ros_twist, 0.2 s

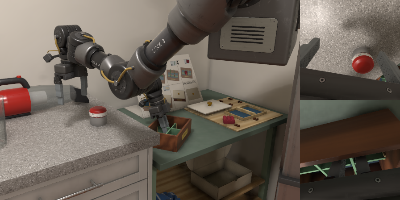R 414 -237 808, -35 -3 -94, 8 -100 0, 18. L 626 97 1019, 0 0 -100, 0 -100 0, 110. Base. Camera -72 866 1339, 43 -84 -31, -89 -46 1

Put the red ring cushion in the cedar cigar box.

right_twist: {linear: {x: 0.001, y: -0.001, z: 0.044}, angular: {x: 0.00, y: 0.00, z: 0.00}}
right_gripper: {position: 0.018}
left_twist: {linear: {x: 0.000, y: 0.000, z: 0.000}, angular: {x: 0.00, y: 0.00, z: 0.00}}
left_gripper: {position: 0.110}
cmd_vel: {linear: {x: 0.000, y: 0.000}, angular: {z: 0.00}}
